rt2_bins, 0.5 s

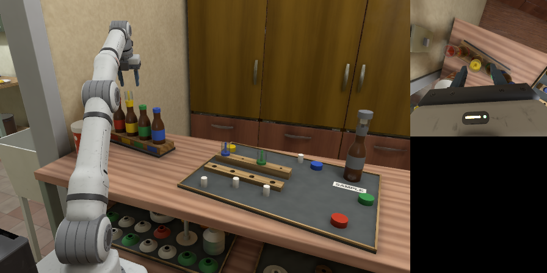R 662 284 1414, 24 12 -96, 43 -90 0, 54. Base. Camera -334 -500 1662, 85 37 -38, 39 -92 -1

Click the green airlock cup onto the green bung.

0 122 35 119 124 135 105 130 128 128 128
